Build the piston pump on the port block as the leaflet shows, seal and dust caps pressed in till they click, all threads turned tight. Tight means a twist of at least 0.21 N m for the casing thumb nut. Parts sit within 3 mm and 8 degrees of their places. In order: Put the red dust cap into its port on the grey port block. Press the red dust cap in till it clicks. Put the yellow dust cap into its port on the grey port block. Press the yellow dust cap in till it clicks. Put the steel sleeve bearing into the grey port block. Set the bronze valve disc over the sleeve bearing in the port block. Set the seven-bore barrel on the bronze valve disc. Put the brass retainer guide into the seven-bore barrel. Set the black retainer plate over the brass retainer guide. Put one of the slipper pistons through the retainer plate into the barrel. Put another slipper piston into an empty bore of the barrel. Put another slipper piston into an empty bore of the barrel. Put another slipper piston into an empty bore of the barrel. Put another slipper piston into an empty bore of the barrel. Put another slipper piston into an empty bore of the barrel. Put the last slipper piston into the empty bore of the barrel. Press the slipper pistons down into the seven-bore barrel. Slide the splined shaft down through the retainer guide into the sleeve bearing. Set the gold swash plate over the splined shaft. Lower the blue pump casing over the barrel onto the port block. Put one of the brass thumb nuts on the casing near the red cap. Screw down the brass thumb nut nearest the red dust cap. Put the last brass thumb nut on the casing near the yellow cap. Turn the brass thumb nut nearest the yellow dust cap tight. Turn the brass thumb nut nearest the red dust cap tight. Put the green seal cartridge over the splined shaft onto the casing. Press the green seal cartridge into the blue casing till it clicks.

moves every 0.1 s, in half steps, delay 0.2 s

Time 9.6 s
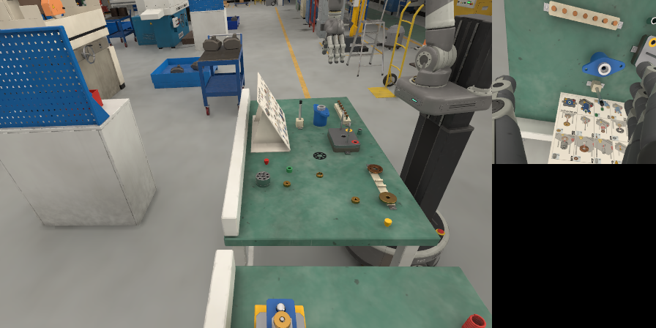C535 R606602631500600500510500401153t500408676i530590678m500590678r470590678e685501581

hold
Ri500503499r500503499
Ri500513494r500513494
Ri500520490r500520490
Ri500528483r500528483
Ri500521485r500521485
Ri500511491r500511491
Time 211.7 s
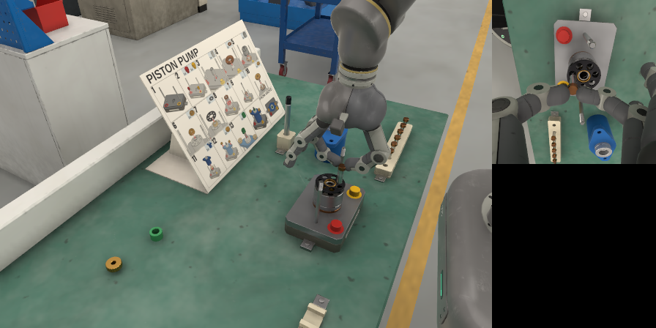C537 R545614398500600500414500551007t500483658i530595676m500513661r470595676e585465356

R503518501
R500514500
R499508498
hold
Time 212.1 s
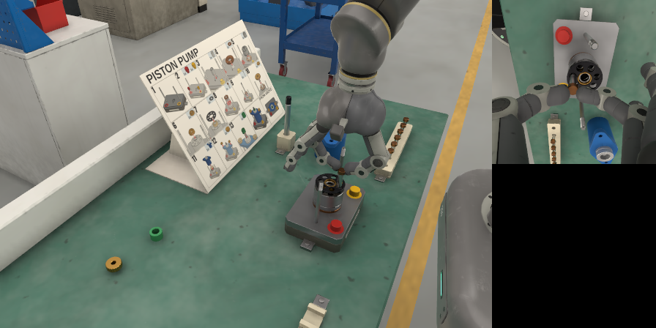C537 R546617398500600500414500551007t500483658i530595676m500513661r470595676e585466360

hold
hold
Rt500503498m500494497
Rt500501500m500499500
Rt500498500m500502500
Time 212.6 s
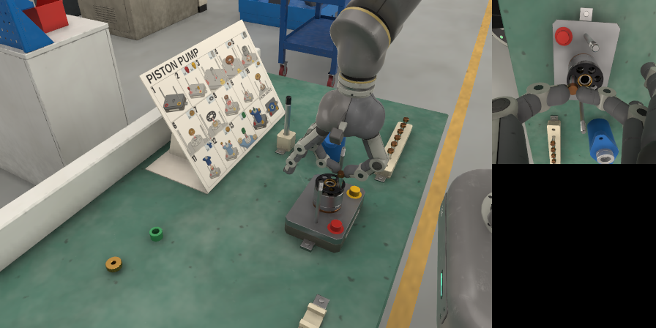C537 R545618398500600500414500551007t500483658i530595676m500513661r470595676e585466361

Rt500497500m500503500
Rt500496500m500504500
Rt500498500i500515492m500504500r500514492
Ri500517491r500517491
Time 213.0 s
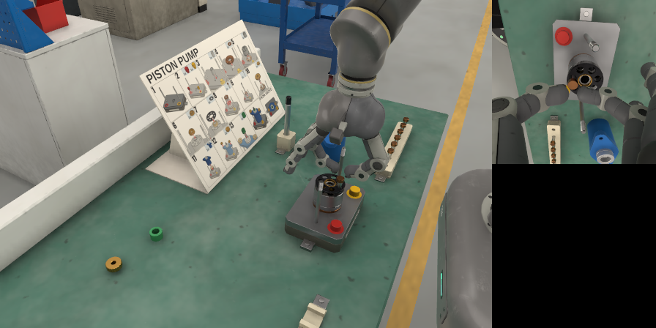C537 R545618398500600500414500551011t500481658i530595676m500515661r470595676e585466361

Rt500501499i500520488m500501499r500517490
Ri500516489r500514490
Rt500501500i500512490r500513490
R505490504i500507494
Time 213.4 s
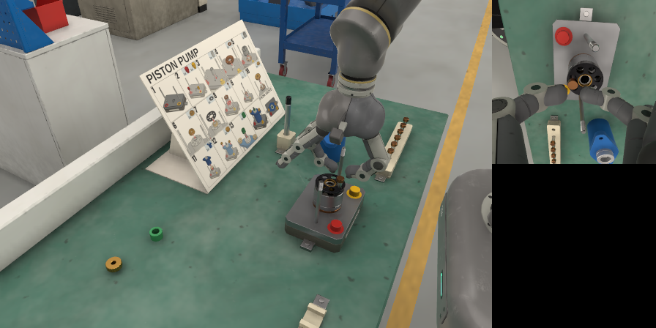C537 R545618398500600500414500551015t500480658i530614666m500518660r470612667e585466361

R512472514500502500500i500504496r500506495
R529462532500508500500
R551468554500516500500
R564478569500522500500
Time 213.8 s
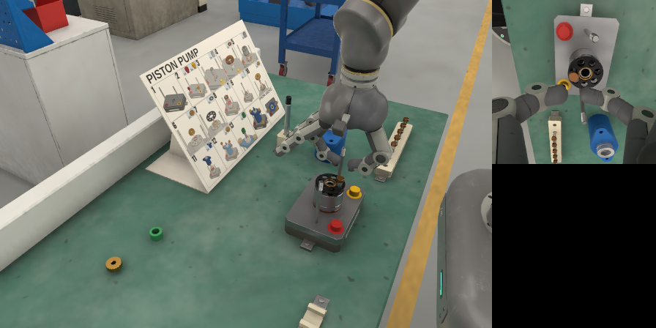C537 R547614400500600500415500552014t500480658i530623658m500517660r470624658e586465358

R568486576500528500500
R569494574500530500500e532512533
R568502572500530500500
R569508574500530500500
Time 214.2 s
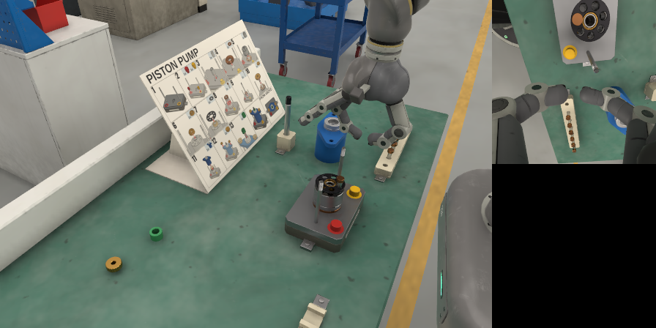C537 R561610415500600500426500567014t500480658i530624657m500517660r470624657e590465357

R567514575502530499500
R563524572502526499500
R561536569502522499500
R558550562501516497500
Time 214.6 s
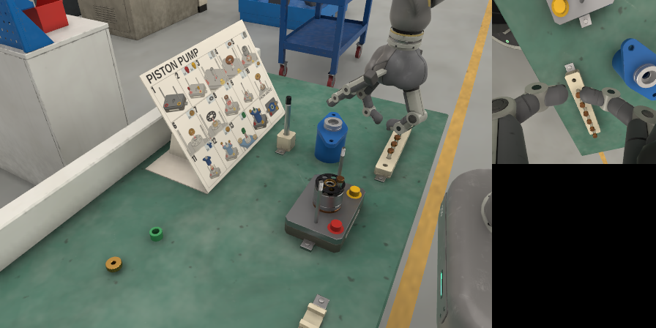C537 R576612432499600500443500582014t500480658i530624657m500517660r470624657e597469367

R548564553502508499500
R532570537502502499500e525546561
R517562518
R504542507
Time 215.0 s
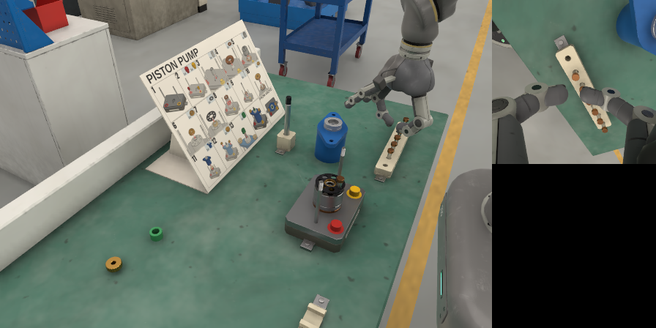C537 R588624445500600499451500587014t500480658i530624657m500517660r470624657e603478381

R498518501
hold
hold
hold
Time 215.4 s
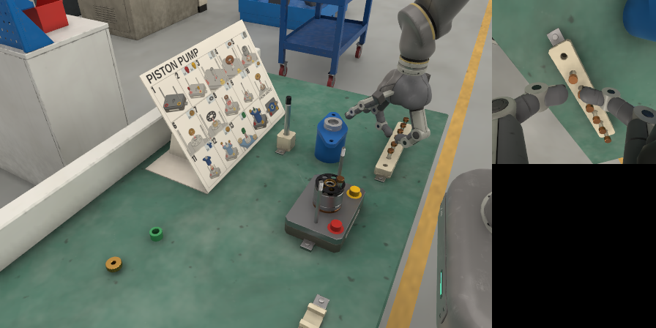C537 R589632446500600500451500587014t500480658i530624657m500517660r470624657e605484389

R501518502
R502536503
R501540502
R500530500
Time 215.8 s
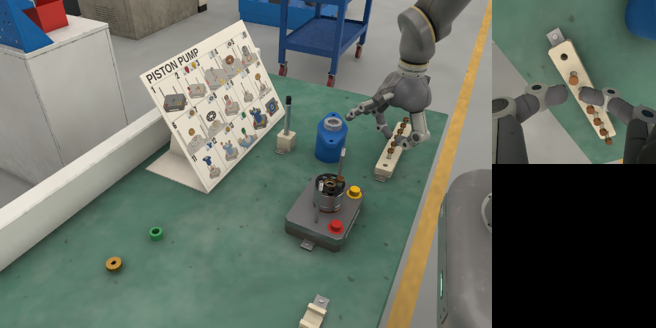C537 R589634446500600500451500587014t500480658i530624657m500517660r470624657e605485390

R499516498
hold
hold
hold
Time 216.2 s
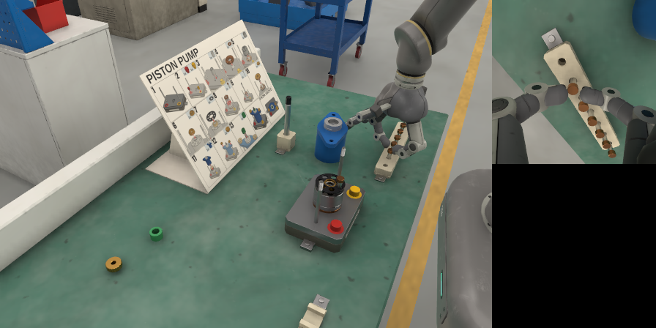C537 R589640447500600500451500587014t500480658i530624657m500517660r470624657e605488394

R500500500t500505500m500495500
hold
Rt500505500m500495500
Rt500501500m500499500
Rt500501499i500499501m500496498r500499501
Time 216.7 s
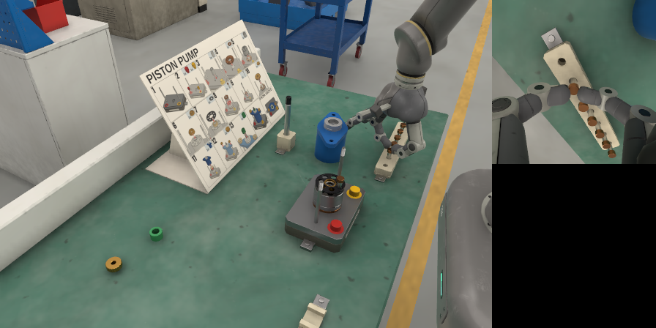C537 R589640447500600500451500587008t500484658i530624657m500514660r470624657e605488394

Rt500503497i500495504m500493496r500494505
Rt500505496i500493506m500490494r500493506
Ri500492506r500492506
R500490500t500506497i500492506m500490495r500492506
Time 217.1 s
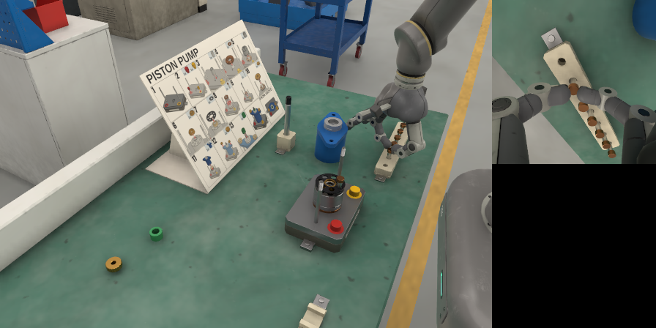C537 R589640447500600500451500587007t500483658i530622659m500514660r470621659e605488394

R500472500i500492506r500492506
R499454498i500492505r500492505
R498442497t500506496i500492505r500492505
R491432491i500492505r500492505
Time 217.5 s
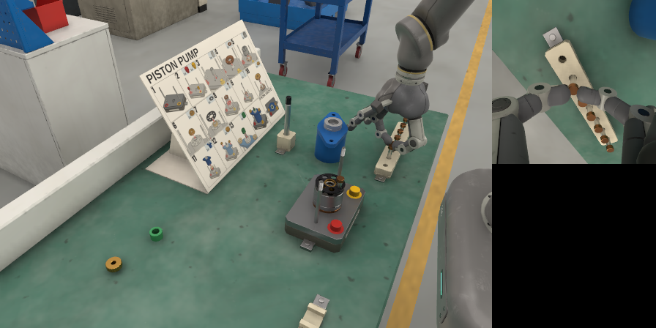C537 R589636447500600500451500587007t500483658i530612667m500514660r470612667e605487392

R476418481500496500500i500492505r500492505
R462412469500492500500i500492504r500492504e484452431
R449420458498486501500i500491504r500492504
R440432451498482501500
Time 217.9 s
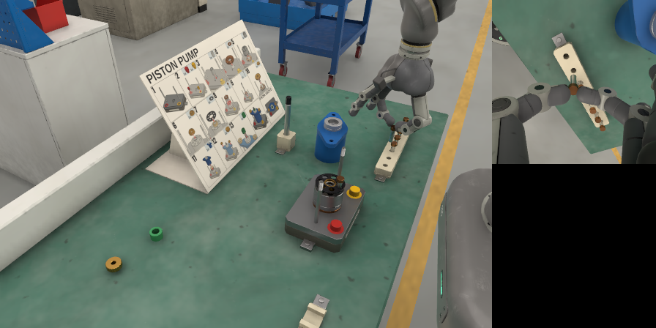C537 R586620444500600501449499586007t500483658i530602673m500513660r470602673e603478382

R430442445498478501500
R425450439497474499500
R424460437499472498500
R421470437500470500500
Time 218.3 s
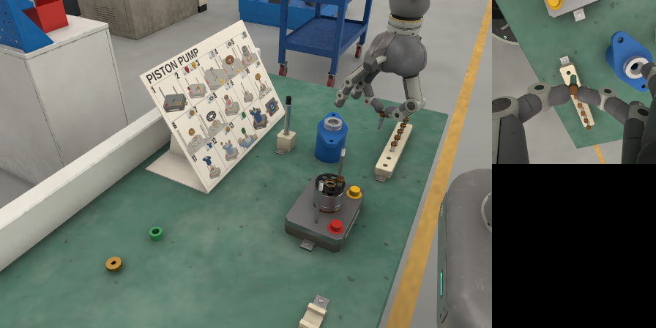C537 R572605432500600501437499578007t500483658i530595676m500513660r470596676e597469366

R417480434498470501500
R417492434498472501500
R417506434498476501500
R425524439498482501500
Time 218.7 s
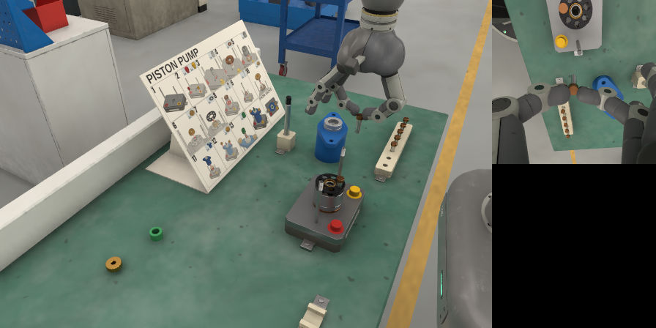C537 R555599418501600501421500562007t500483658i530595676m500513660r470596676e589464353

R433548446498488501500e493510541
R450562459498494501500e496518562
R470560480
R489544492
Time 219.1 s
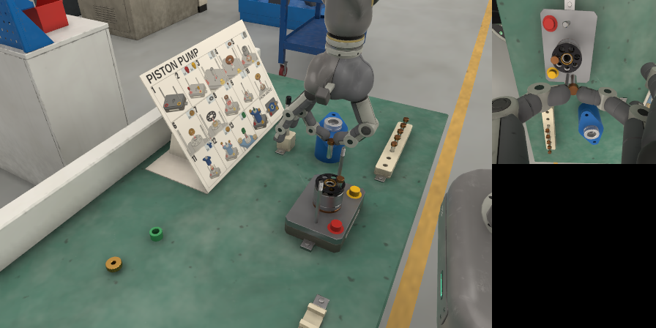C537 R539606405501600501414501552007t500483658i530595676m500513660r470596676e585464354

R498520497
hold
hold
hold
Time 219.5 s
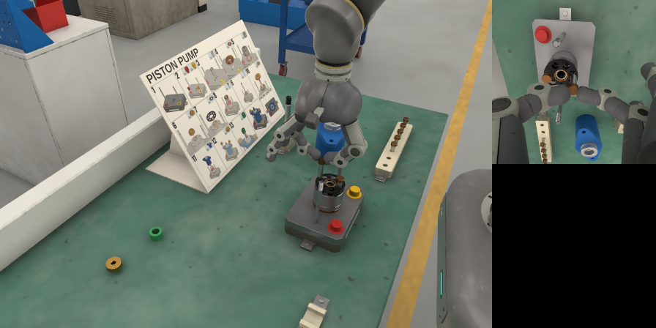C537 R537614403501600500414500552007t500483658i530595676m500513660r470596676e584468364

R501512502
R503524501
R502528499
R502524499
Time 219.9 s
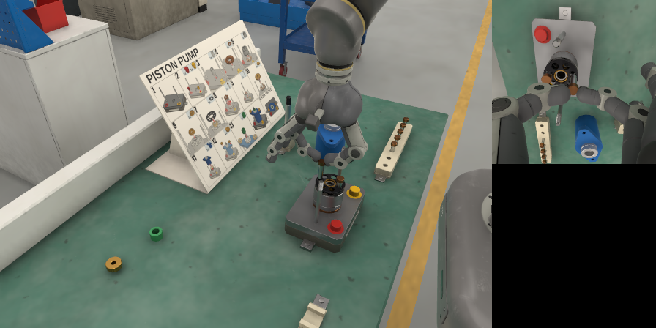C537 R537616403500600500414500551007t500483658i530595676m500513660r470596676e584468365

R501520497
R502520499
R502522499
R503524498
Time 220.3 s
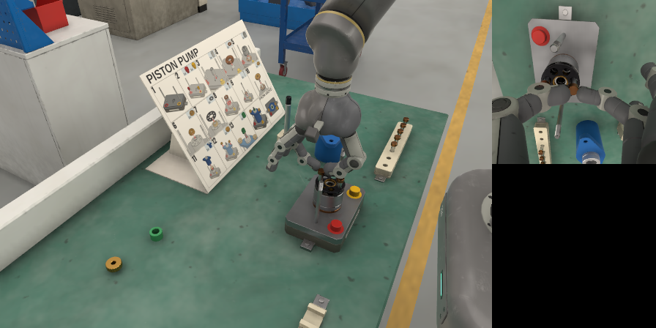C537 R537621403500600500414500552007t500483658i530595676m500514660r470596676e582470370

R503524498
R503524496
R503518498
hold
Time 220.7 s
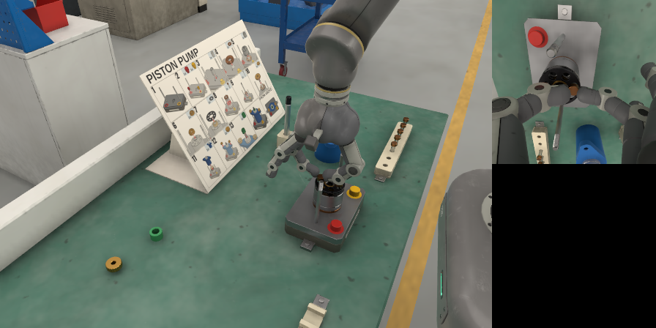C537 R537625403500600500414500552007t500483658i530595676m500514660r470596676e581472373

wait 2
R503506498t500503499m500494498
R503504498t500500501m500499500
Rt500498500m500501500
R504498500t500497500m500503500
R505476502
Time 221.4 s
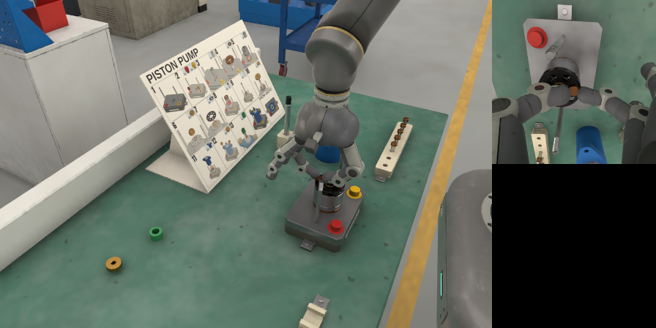C537 R537626403501600501414500552008t500484658i530595676m500514660r470596676e580473374

R511450508i500502499r500502499
R530436525500504500500i500513493r500514492
R550436545498506501500i500520489r500517491
R566450561498510501500i500517490r500516490
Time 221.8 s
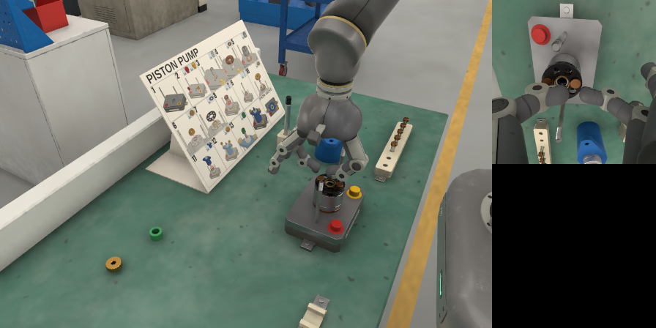C537 R539621404500600501414500552013t500481657i530595676m500517660r470596676e583470369

R573464569500514500500i500516489r500515489e535496489
R577480572499516498500i500511492r500512491
R581490571499516498500i500508494r500509493
R580500572500516500500i500504496
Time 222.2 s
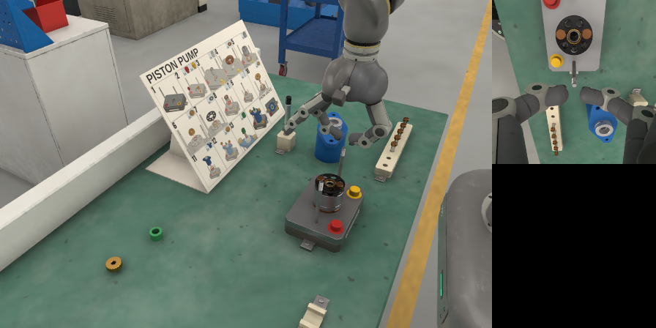C537 R552609416500600501418499558013t500481657i530616664m500517660r470615665e590467362

R579506571502516499500r500502498
R578514569502516499500r500501499
R578522569502516499500
R575534568502512499500i500501500
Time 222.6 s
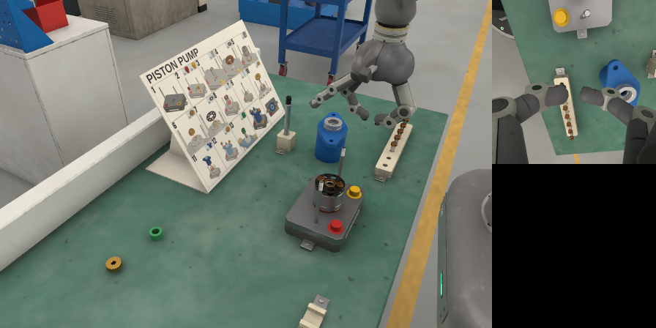C537 R569609431500600500426500567013t500481657i530623658m500517660r470624658e597470368

R570544564502510499500e541542557
R562560557
R551572547502504499500
R532570528
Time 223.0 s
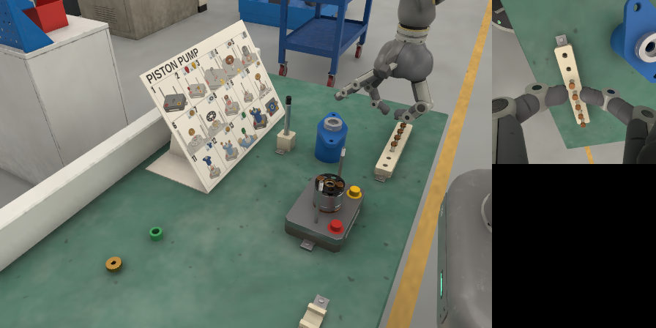C537 R585616446500600500433500574013t500481657i530626656m500517660r470624657e606477379

R514556513
R503532505
hold
R499500498
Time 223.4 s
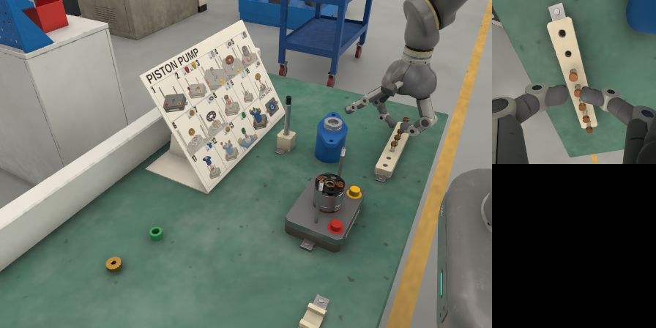C537 R594630454500600500435500576013t500481657i530625657m500517660r470624657e610487391

hold
hold
hold
R501518502
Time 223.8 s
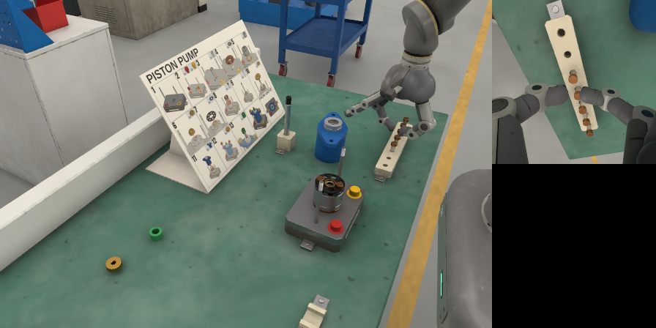C537 R593632454500600501434500575013t500481657i530625657m500517660r470624657e610487391

R501536502498498501500
R501540502
R500532500
R499516498
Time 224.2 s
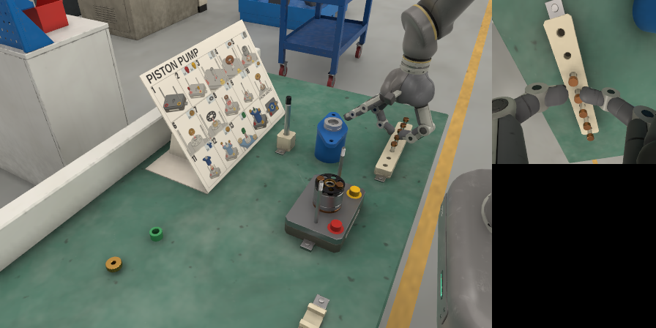C537 R594636454500600500434500575013t500481657i530625657m500517660r470624657e611490394

R500504500
hold
hold
Rt500504500m500496500
Rt500505500
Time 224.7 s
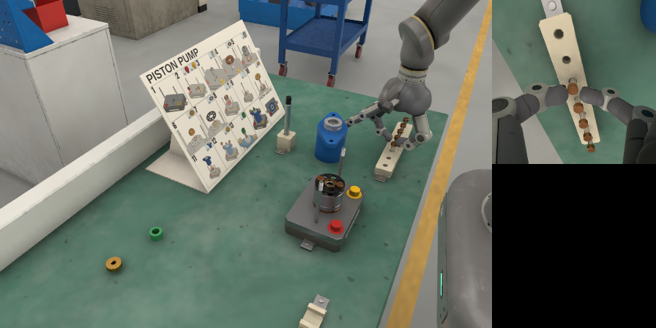C537 R594640454500600500434500575013t500481657i530625657m500517660r470624657e611492396

Rm500495500
Rt500504500m500495500
Rt500500499m500497498r500499501
Rt500502498i500496503m500493496r500494505
